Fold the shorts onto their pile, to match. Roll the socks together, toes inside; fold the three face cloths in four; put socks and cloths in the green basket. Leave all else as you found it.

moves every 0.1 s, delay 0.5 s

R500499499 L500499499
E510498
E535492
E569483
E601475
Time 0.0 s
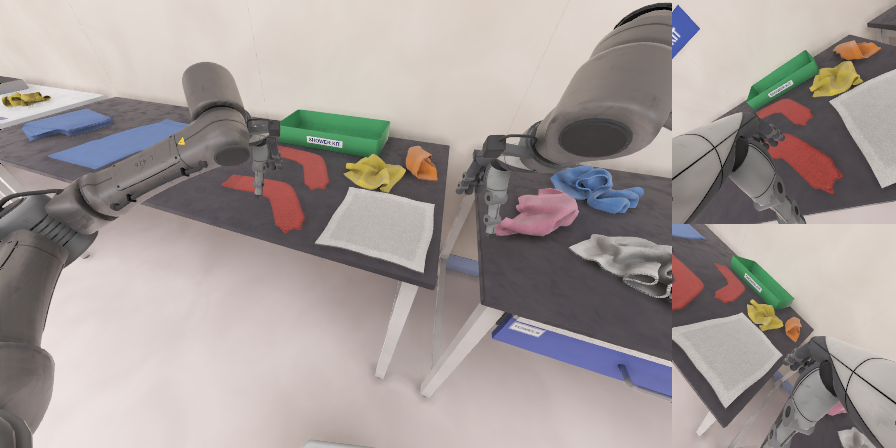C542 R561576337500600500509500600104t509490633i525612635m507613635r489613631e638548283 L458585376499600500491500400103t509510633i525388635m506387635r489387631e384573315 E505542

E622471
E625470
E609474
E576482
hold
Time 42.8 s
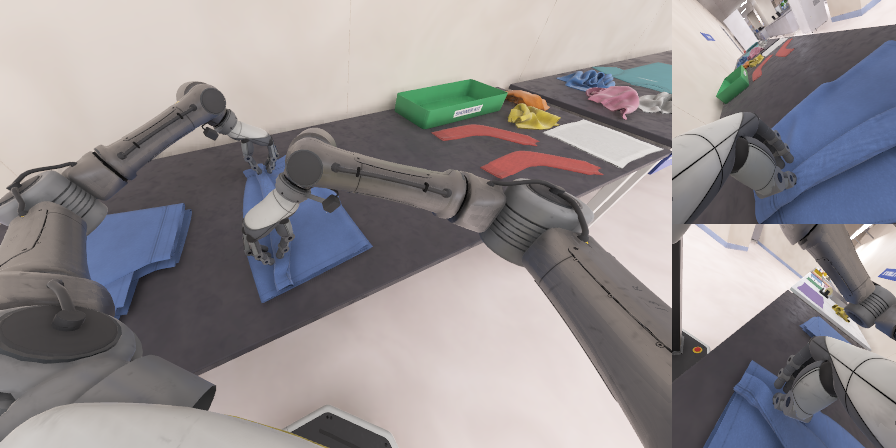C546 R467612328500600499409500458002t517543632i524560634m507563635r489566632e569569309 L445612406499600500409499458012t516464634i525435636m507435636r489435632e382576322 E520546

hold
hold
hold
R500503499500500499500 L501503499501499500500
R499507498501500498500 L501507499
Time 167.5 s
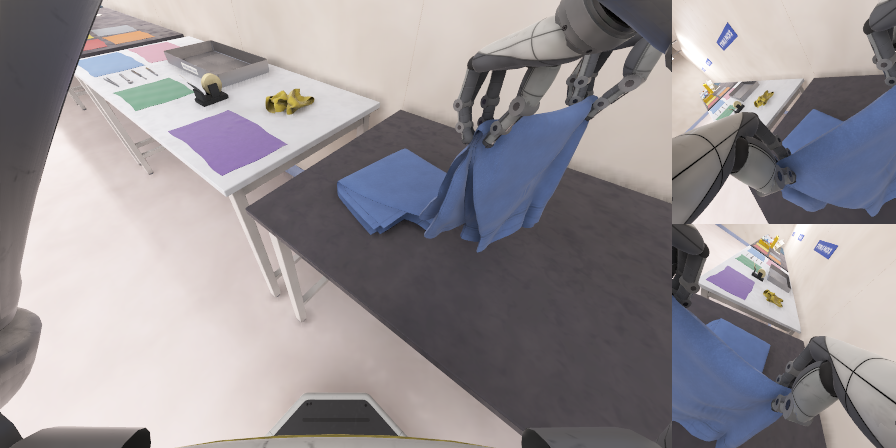C549 R600551353500600500455500589003t516534634i525552635m508555637r488552632e647524254 L552551332500600500536500407002t517461635i525443636m501443636r488448631e472486302 E500549

R490508511500492500500t506544478 L495507497500493500500t506456476
R489509513500491500500t506544478 L495509497500492500500t506456476
R489510513500492499500t506544478 L496510498500492500500t506456476
R489511512500493499500t506544478 L496511500500493500500t506456476
R489513511499495499500t506544478 L495513502499495499500t506456476
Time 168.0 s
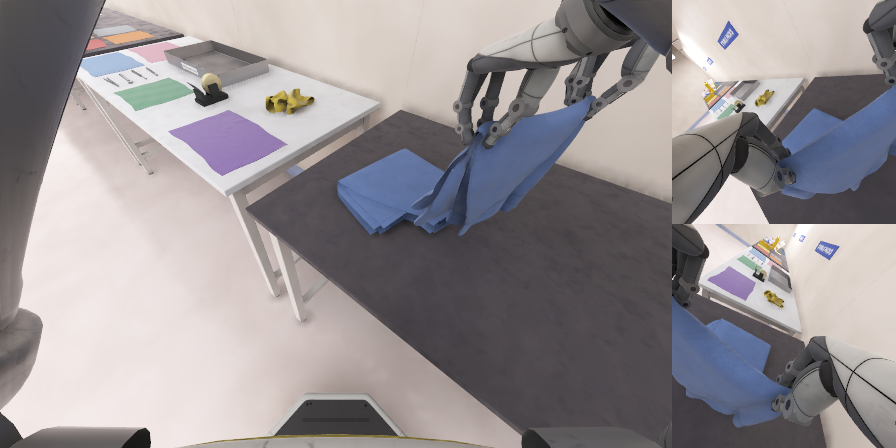C549 R599552354500600500453500588003t516534634i525552635m508555637r488552632e647525255 L552552332500600500538500408002t517461635i525443636m501443636r488448631e473486302 E500549

R490513511499496499500t506544478 L494514504498496499500t506456476
R489514511499497499500t506544478 L493514506498497499500t506456476
R489514511499497499500t506544478 L493515507499497499500t506456476
R490514511499497499500t506544478 L492514507499497499500t506456476
R490513511499497499500t506544478 L491514508498497499500t506456476
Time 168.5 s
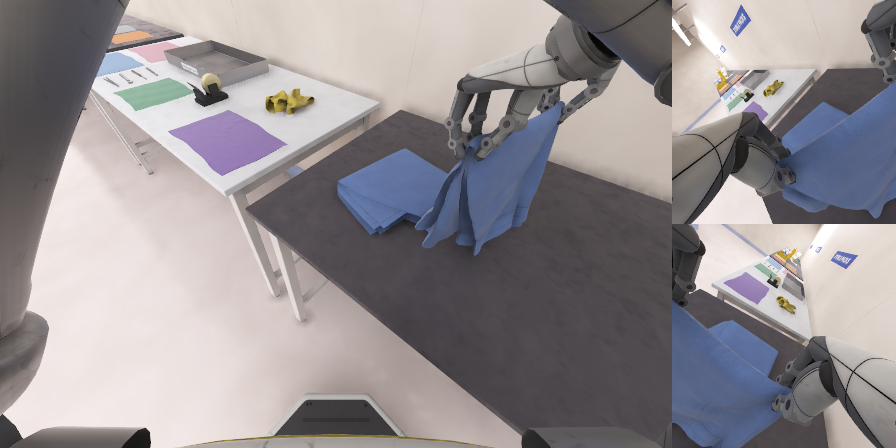C549 R594558360501600500441501581003t516534634i525552635m508555637r488552632e645529264 L550558331500600500550500413002t517461635i525443636m501443636r488448631e475488302 E500549

R489512511499497499500t506544478 L490512509498498499500t506456476
R489511512499498498500t506544478 L490511510498498499500t506456476
R488509512498499498500t506544478 L489510510498499498500t506456476
R488509513498500498500t506544478 L489509512t506456476
R487508514498500498500t506544478 L488509513498500498500t506456476
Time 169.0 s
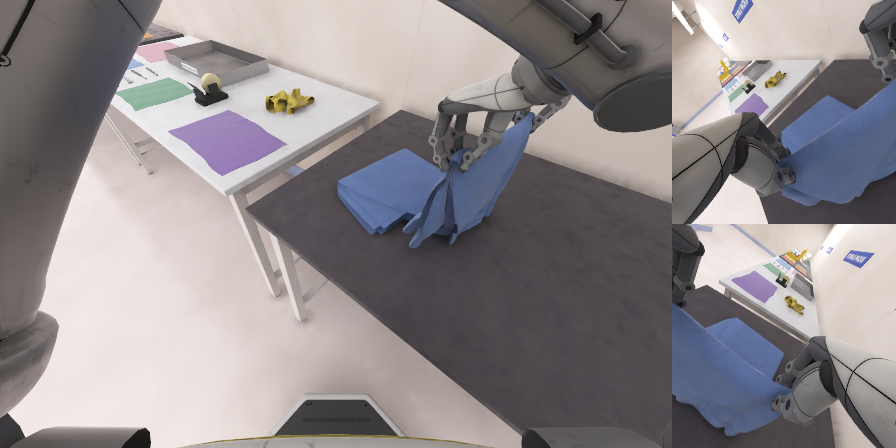C549 R589566367502600497437504577003t516534634i525552635m508555637r488552632e643533273 L548566335502600497555496417002t517461635i525443636m501443636r488448631e474492306 E500549

R487508514498500498500t506544478 L488508514t506456476
R487508515499500498500t506544478 L486508515498500498500t506456476
R487507514499500498500t506544478 L486507515498500498500t506456476e488506508
R487505513499500498500t506544478 L486506514498500499500t506456476
R489503511t506544478 L488504512498500499500t506456476
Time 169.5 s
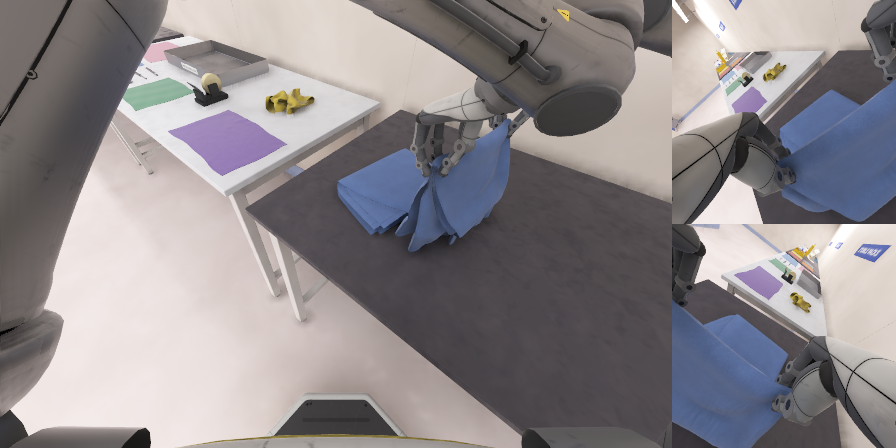C549 R584572373505600494435508575003t516534634i525552635m508555637r488552632e639537282 L543572340504600494557492418002t517461635i525443636m501443636r488448631e469496310 E500549

R492502509499500499500t506544478 L490502510t506456476
R494501505t506544478 L493501506t506456476
Rt506544478 L496500502t506456476
R498498499t506544478 L498499499500500499500t506456476
Rt506544478 L499498499t506456476
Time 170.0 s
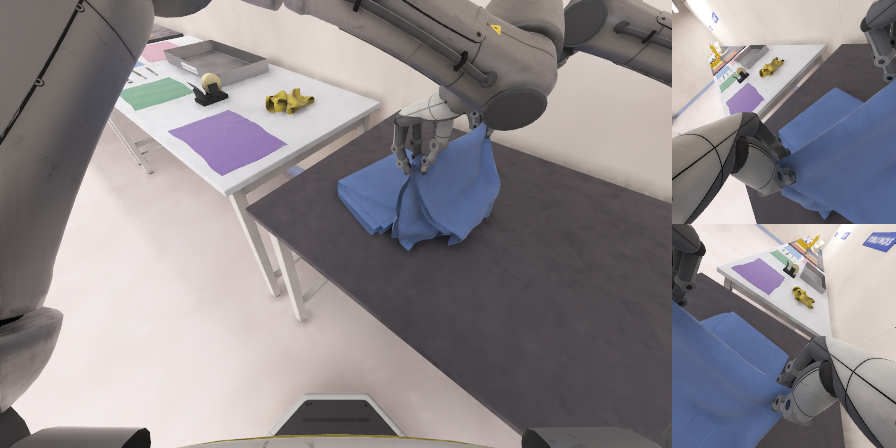C549 R578577381508599491435512575003t516534634i525552635m508555637r488552632e633540292 L537577348507599490557488419002t517461635i525443636m501443636r488448631e463499314 E500549

Rt506544478 Lt506456476
Rt506544478 Lt506456476
R499499499t506544478 Lt506456476
R498499500t506544478 Lt506456476
R497498501t506544478 Lt506456476
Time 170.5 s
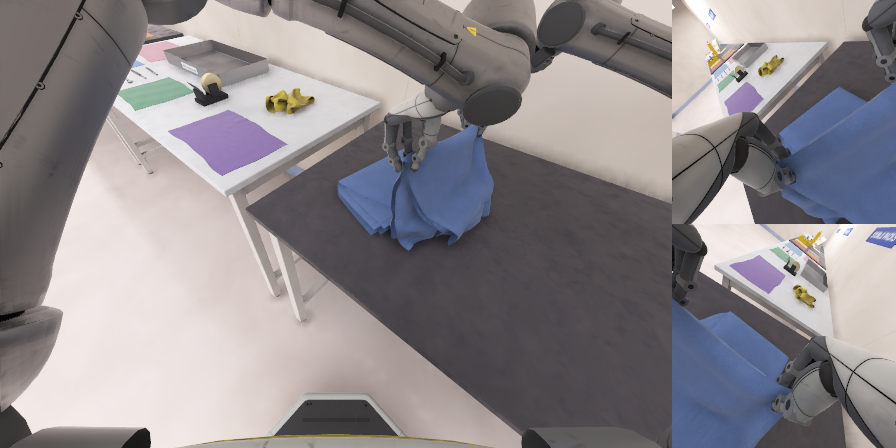C549 R576578384509599490436514575003t516534634i525552635m508555637r488552632e631541296 L534578351508599488556486419002t517461635i525443636m501443636r488448631e460500316 E500549

Rt506544478 Lt506456476
Rt506544478 L498499499t506456476
Rt506544478 Lt506456476
Rt506544478 Lt506456476
Rt506544478 Lt506456476
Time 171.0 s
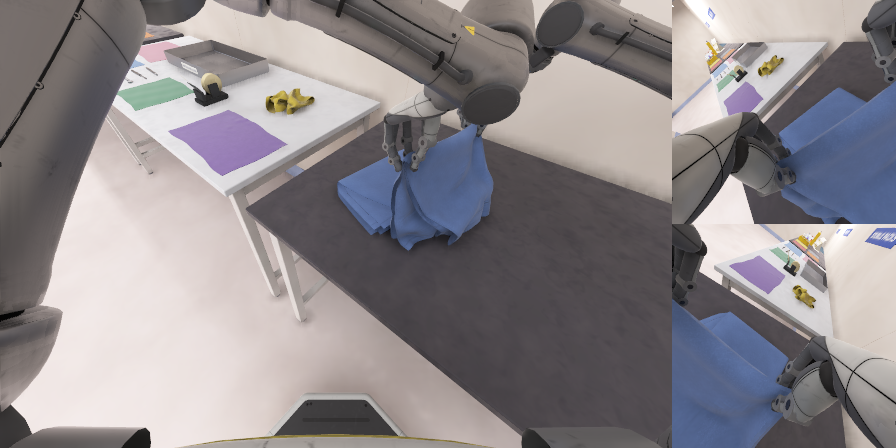C549 R576578384509599490436514575003t516534634i525552635m508555637r488552632e631541296 L534578352508599488556486419002t517461635i525443636m501443636r488448631e460501316 E500549

R498499499499499500500t506544478 L498499499t506456476
R496501503499499499500t506544478 L495501503t506456476
R493503507498500498500t506544478 L492503507498500499500t506456476
R490506511498500498500t506544478e486501516 L489506512497500498500t506456476
R488508513497500498500t506544478 L488507514497500498500t506456476
R487508513497500497500t506544478 L487508514497499498500t506456476
R488509513497499497500t506544478 L487508513497500498500t506456476
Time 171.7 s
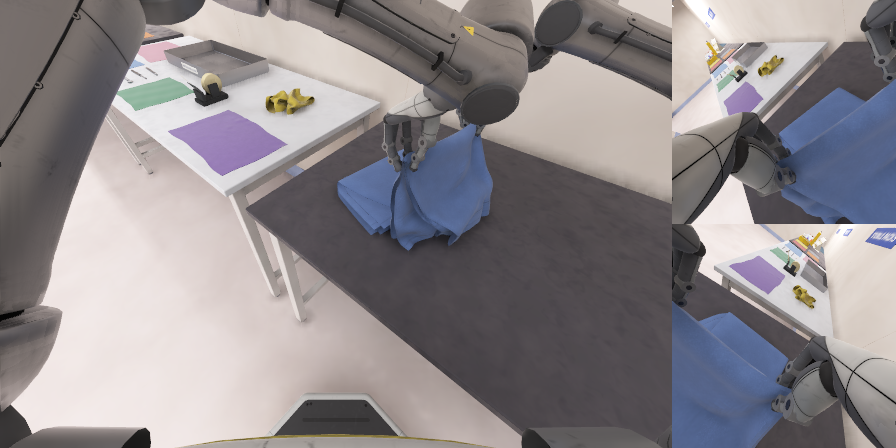C549 R575578384509599490435514575003t516534634i525552635m508555637r488552632e630541297 L534578352508599488556486419002t517461635i525443636m501443636r488448631e459501316 E500549

R488509513498499497500t506544478 L487510513497500497500t506456476
R488509513498500497500t506544478 L488510514498500497500t506456476
R488510513498500497500t506544478 L487510514498499498500t506456476
R488510512498500498500t506544478 L488510513497500498500t506456476
R488510512497500498500t506544478 L488511512497500498500t506456476
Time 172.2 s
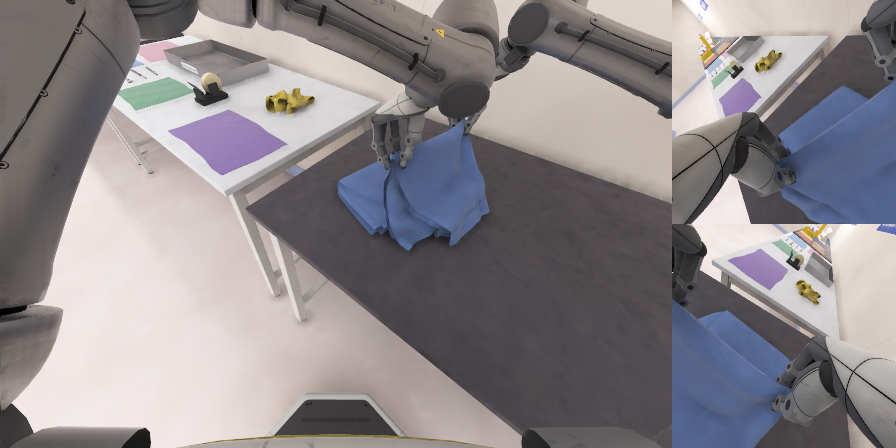C549 R571581390512598485436520574003t516534634i525552635m508555637r488552632e624542304 L529581358511598484556481420002t517461635i525443636m501443636r488448631e455504319 E500549

R488511512497500497500t506544478 L488511513497500498500t506456476
R488511512498499497500t506544478 L488511512497500497500t506456476
R489512512498499497500t506544478 L488511512497500497500t506456476e493512505
R489512511497500497500t506544478 L489512512497500497500t506456476e495512505
R489513511497500497500t506544478 L490513511497500498500t506456476
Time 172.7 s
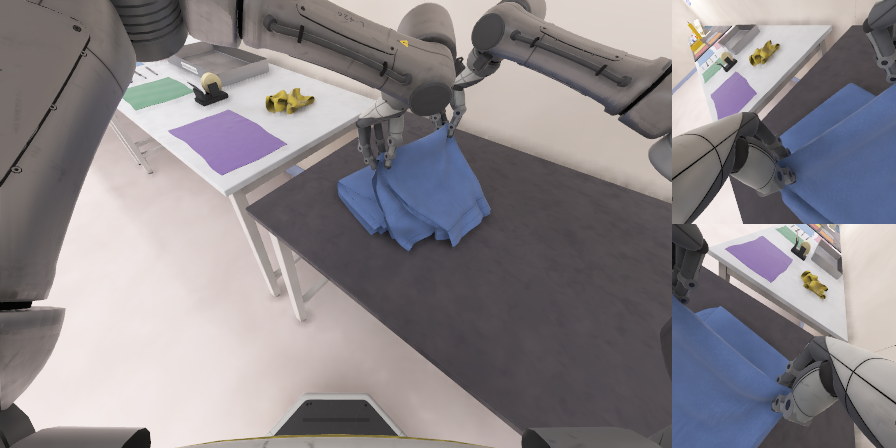C549 R565587397517597480437526573003t516534634i525552635m508554637r488552632e614544313 L524587365515597479556474421002t517461635i525443636m501443636r488448631e449510323 E500549

R489513511498500497500t506544478 L489513511497500498500t506456476
R489513511498500497500t506544478 L489514511497500498500t506456476
R489513511497500497500t506544478 L489514512497500497500t506456476
R489513511497500497500t506544478 L489514511497500497500t506456476
R489514511497500497500t506544478 L489513511497499497500t506456476
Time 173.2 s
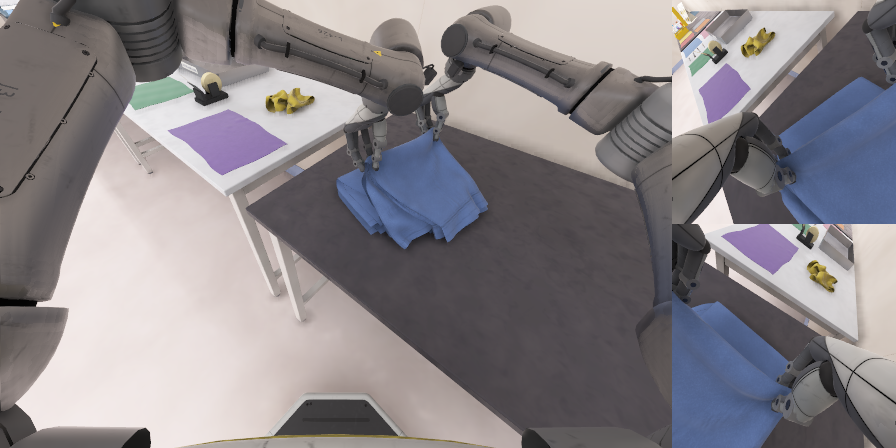C549 R560594404521594475438533571003t516534634i525552635m508554637r488552632e603546320 L519593371519594473554467423002t517461635i525443636m501443636r488448631e444515325 E500549

R489513511498500497500t506544478 L489513511497499498500t506456476
R490511510498499497500t506544478 L490512510498500498500t506456476
R492509508t506544478 L491510509498500498500t506456476
R493507505499500498500t506544478 L493507507t506456476
R495505503t506544478 L495505504499500499500t506456476
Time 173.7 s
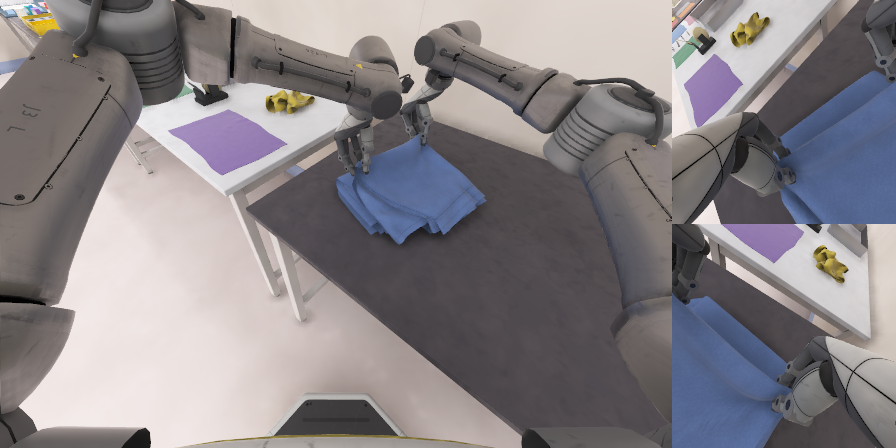C549 R555601410526592470440540569003t516534634i525552635m508554637r488552632e589549327 L514601378523592467553460425002t517461635i525443636m501443636r488449631e441523327 E500549

Rt506544478 L497502501t506456476
R499500497500500499500t506544478 Lt506456476
Rt506544478 Lt506456476
Rt506544478 Lt506456476
Rt506544478 Lt506456476
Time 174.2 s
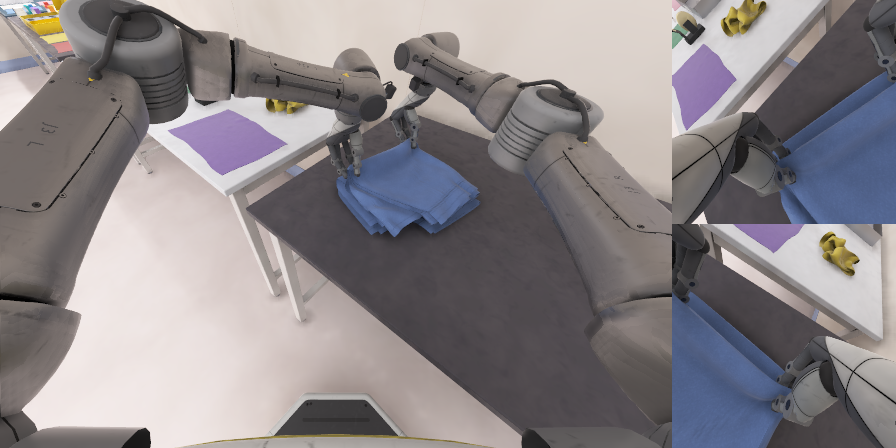C549 R551608415529589466441545567003t516534634i525552635m508554637r488552632e570551331 L510607383526589463552455427002t517461635i525443636m501443636r488449631e439529329 E500549

Rt506543479i493477487m497485491 Lt506457477i495526487
R500498494t503531487i497489494m498494495r500506500 L500499499t503471486i497515492m504507495r500495500
R500497493500500501500t500508497i500509500m499511498r500515500 Lt500496497i500493500m505491500r499483501
Rt499492500i500520501m499519499r500526501 L500500499t498513500i500483500m504483500r499477501
Rt498488501i499523500m499516499r500519500 L500499500501501500500t497517500i500480499m503484499r501484500
R497499498502500501500t497485501i498521498m499516499r500510499 L498499501502501501500t497519501i500484498m502486499r501490499
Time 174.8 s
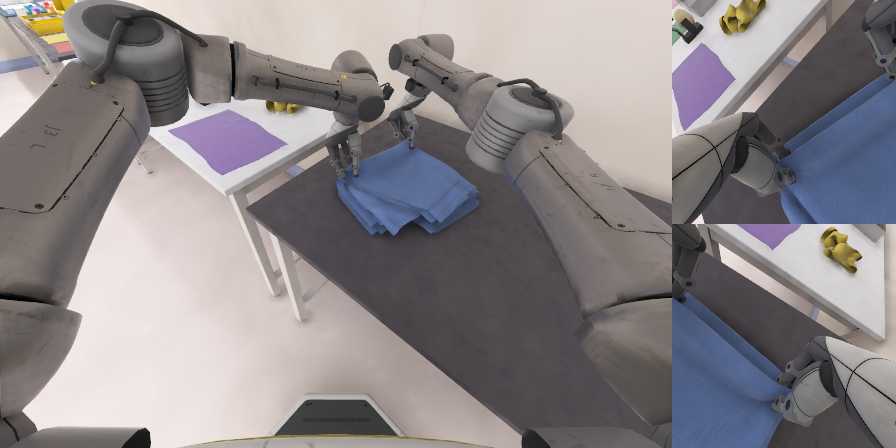C549 R551608417530589465442546567003t516534634i525552635m508554637r488552632e563551332 L509608384526589463551455427002t517461635i525443636m501443636r488449631e439530329 E500549

R496498500503500502500t499493500i499510499m500507500r500502499 L496498502503500502500t499508500i500494499m501494499r501495499
R496498500503500503500t500499500i500501500m500502500 L496498503504500502500t500501500i500501500m500499500
R496498501503500503500 L496498504504500502500t500497500
R496498501504500503500 L495499504503500502500
R496498501504500503500 L496499503503500503500
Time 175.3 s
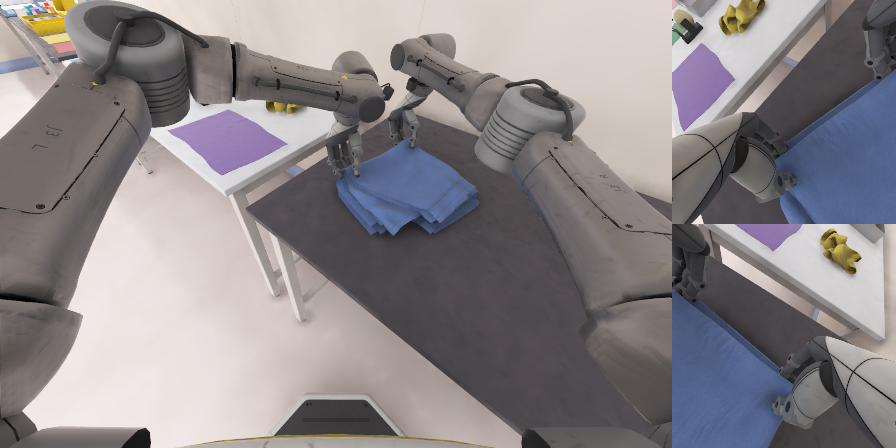C549 R551608416529589465441545567024t515530634i525570636m507571635r488575633e567551331 L509608384526589463551455427025t515469634i525428636m506428636r488428632e439530329 E500549

R496498501504500503500i500499500 L496498503504500503500
R496498502503500503500 L496498503504500502500
R495498503504500503500 L495498504504500502500
R494499503504500503500 L494499505504500503500e506499500
R495499503504500503500 L494499505505500503500
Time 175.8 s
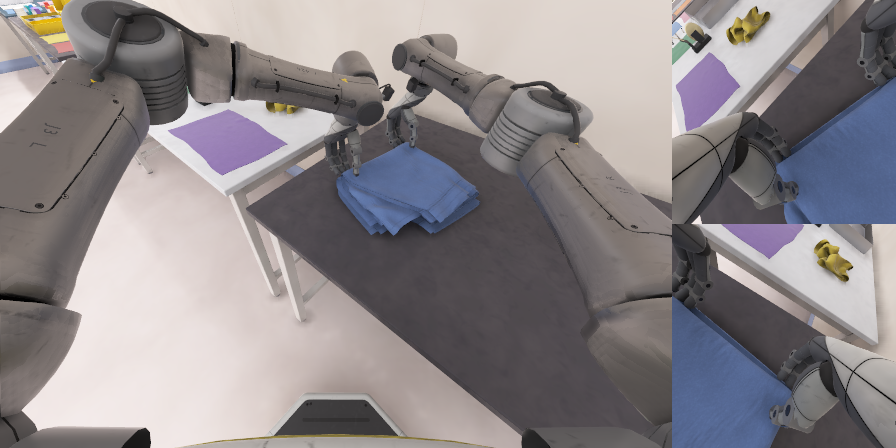C549 R549608418525592470439539569037t514524634i525577635m506577635r488577631e570552331 L507608386522592468552461424036t514476634i525423635m507423635r489423631e439529329 E500549

R494498503504500504500 L495498505505500503500
R494498504505500504500 L494498505505500503500
R495498504505500504500 L494498505505500503500
R495498504504500503500 L494499505504500503500
R495497503504500503500 L495497505504500503500
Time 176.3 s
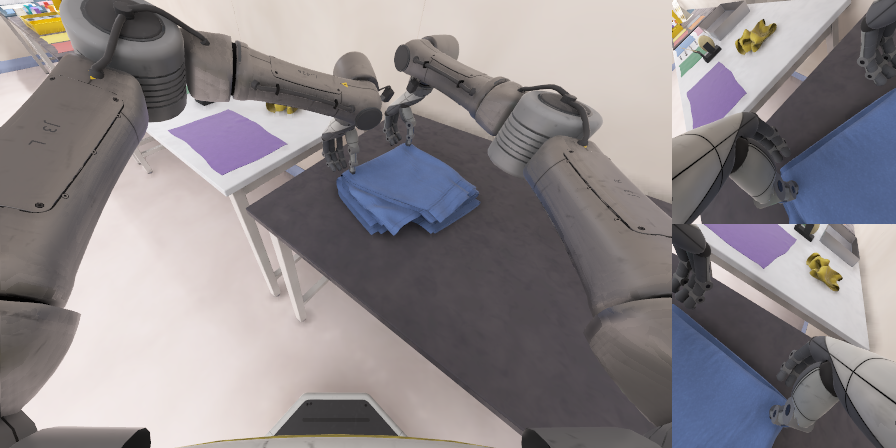C549 R547608421520595476438531572036t514524634i525577635m506577635r488577631e573553331 L505608389518595474554469422035t514475634i525423635m507423635r489423631e440528329 E500549

R496492501503500503500 L497492503504500502500
R498486499503500502500e501493500 L498486500503500502500e502499500
R499482498502500502500 L498483499502500502500e503493498
R499481498502500502500 L498482499502500501500e504491498
R499482498502500502500 L499482500502500501500
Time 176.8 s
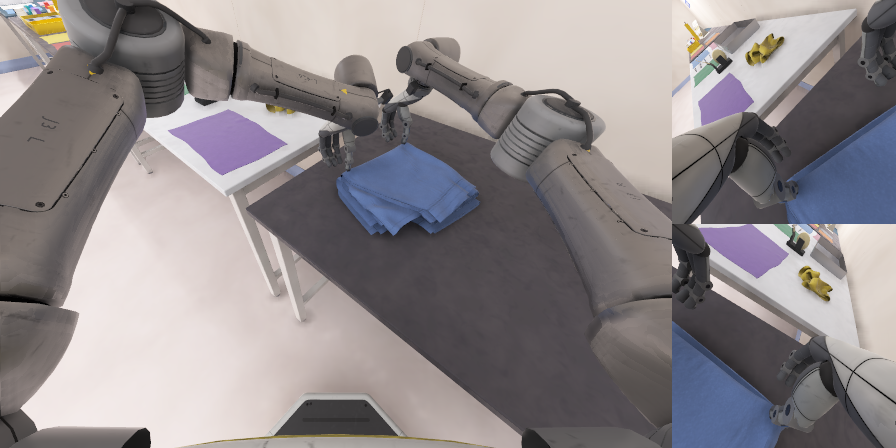C549 R544607425514598483436522573036t514524634i525577635m506577635r488577631e574554330 L502608393512598482556478420035t514475634i525423635m507423635r489423631e440527328 E500549

R499484498 L498484500502499501500
R499490498 L499490500
R499496498501500500500 L499496499
hold
hold
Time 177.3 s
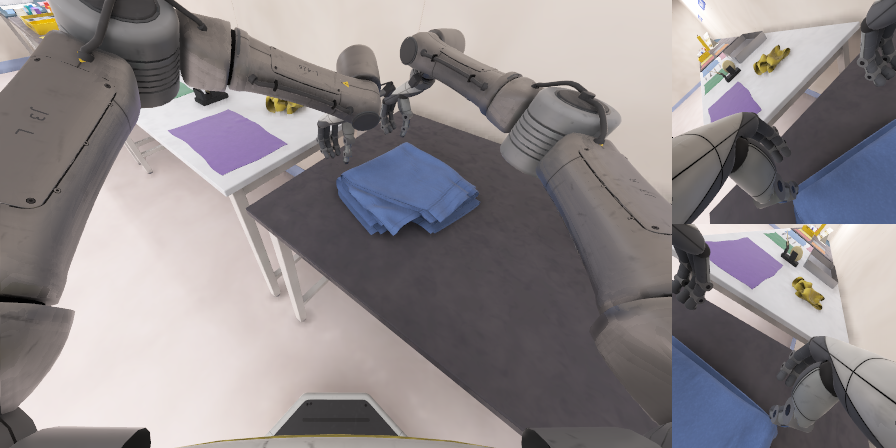C549 R542601426510599488435516574036t514524634i525577635m506577635r488577631e577551330 L501601394509599487556484419035t514475634i525423635m507423635r489423631e440522327 E500549

R504497489500501501500t500498500i500503500m500503500r500503500 L488497497501505500500t500503500i500497500m500497500r500497500
R509494478501501501500t499497500i500504500m500504500r500505500 L474495494501510500500t499504500i500496500m500496500r500496500
R515492468502502501500 L461492492502515500500
R518491463502502502500 L454491491503518500500e446490489
R520491460502502502500 L449491491503519500500
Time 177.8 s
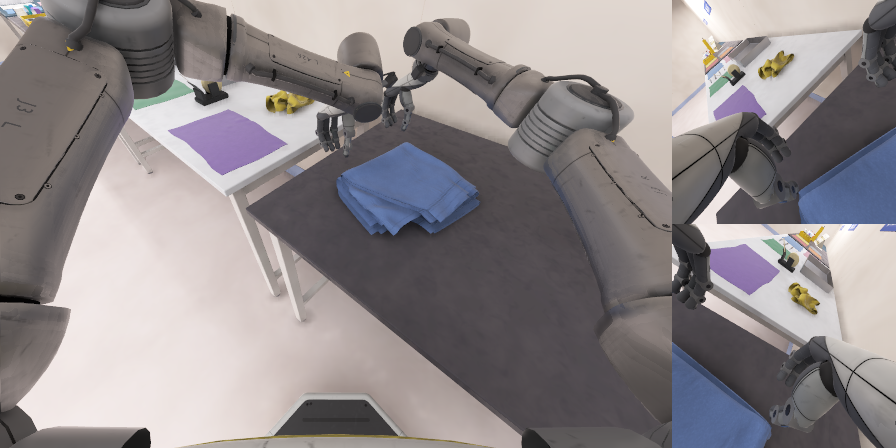C549 R542597426509599490435514574036t514524634i525577635m506577635r488577631e579549329 L501597395508599489557486419035t514475634i525423635m507423635r489423631e440520327 E500549

R520491460501502502500 L449491491502519500500
R519491460501502502500 L449492491502519501500
R519491461501502502500e538495471 L450492491502520500500e448499475
R520491461502502502500 L450492491503520500500e450500472
R521491460501503502500 L450491491503519500500e452501470
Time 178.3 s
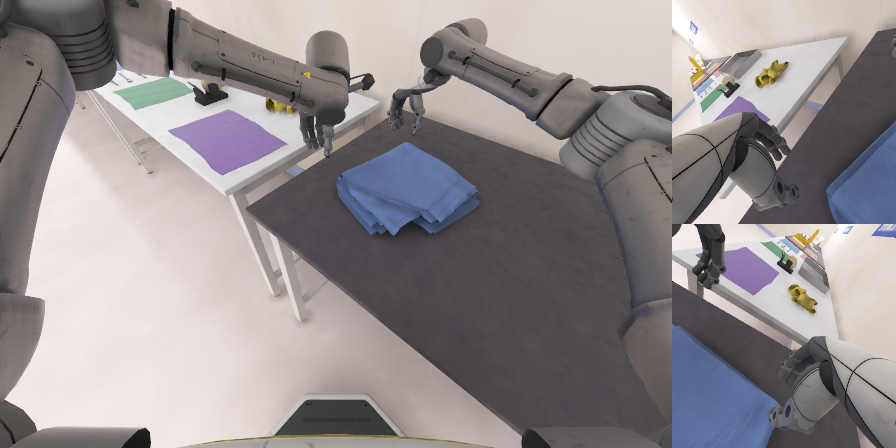C549 R547595417508599492436511576042t514522634i525580635m506580635r488581632e599550322 L490595393506599490543489411043t514479634i525420635m507419635r489419631e422516323 E500549

R520491461501503502500 L450491491502519500500e456502469
R520492461501502502500 L450492491502519500500e460502468
R518492464501501502500 L454492492503517500500
R517492468501502502500 L459492493503515500500
R513494475501502502500 L468494494501513500500
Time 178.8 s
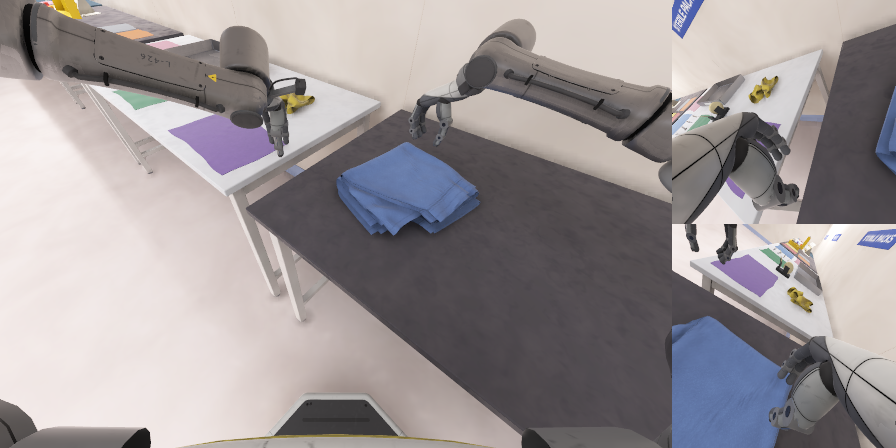C549 R558591396504600496439506579043t514521634i525580635m506581635r488582632e622548306 L461591388502600495506494400043t514479634i525419635m507419635r489419631e393514311 E500549

R510496482 L477496495501509501500
R505498490 L488498498501505501500
L496499499
R500499499
hold
